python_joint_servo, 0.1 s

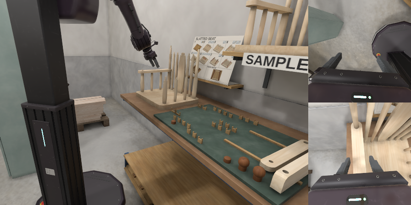R joints 30 16 -27 70 17 -78 50, 656 -292 1002, 37 -39 -85, -72 -69 0, 58. L joints 44 43 -124 93 -34 -44 119, 188 270 758, -1 23 -97, -29 -93 -22, 110. Torso joints 924. Base. Camera -689 -571 1162, 93 19 -32, 21 -98 3
right.servo_j([0.515, 0.280, -0.476, 1.223, 0.302, -1.353, 0.876])
right.gripper.move(0.058)
left.servo_j([0.770, 0.747, -2.160, 1.626, -0.586, -0.775, 2.075])
left.gripper.move(0.110)
torso.move(0.924)
base.move(0.000, 0.000, 0.000)

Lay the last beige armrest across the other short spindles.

right.servo_j([0.470, 0.332, -0.474, 1.345, 0.318, -1.413, 0.863])
left.servo_j([0.769, 0.747, -2.160, 1.626, -0.587, -0.775, 2.075])
